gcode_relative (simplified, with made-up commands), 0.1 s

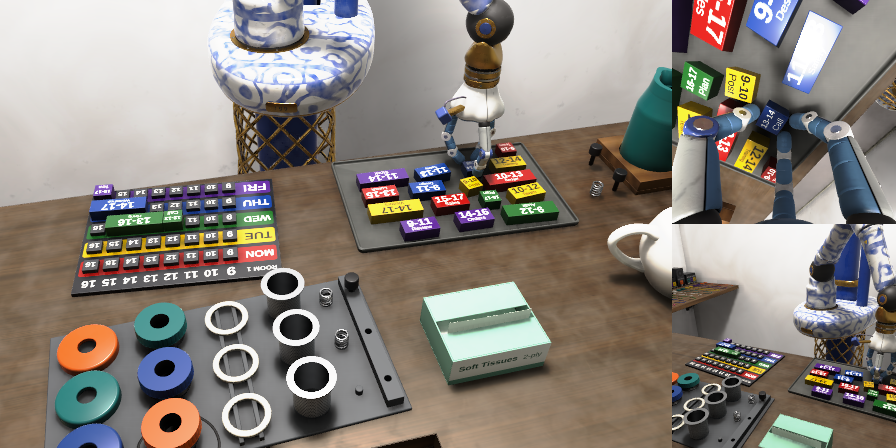R 314 389 29, 9 1 -100, -97 -22 -9, 31, tips 0 -39 147, 14 8 147, -13 8 147. Base. Camera 1272 171 706, -75 -2 -66, -4 100 1

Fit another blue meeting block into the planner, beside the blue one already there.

G91 G1 X0.0 Y0.0 Z-0.9 A0.0 B0.0 C0.0 S31.2
